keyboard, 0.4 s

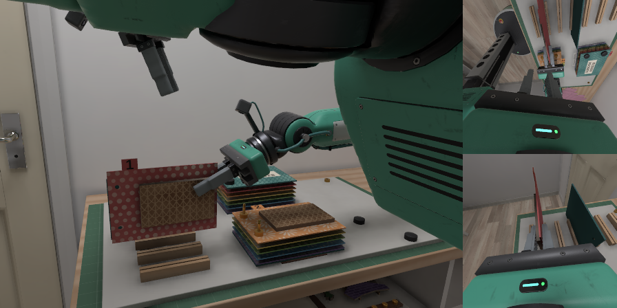R -54 217 575, -84 45 -30, -35 -2 94, 11. L -103 36 551, 37 93 -2, 7 0 100, 28. Base. Camera 1211, 1 26 97, 100 -2 0

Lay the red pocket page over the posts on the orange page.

R> d31 r38 w9 k6 l3 x3
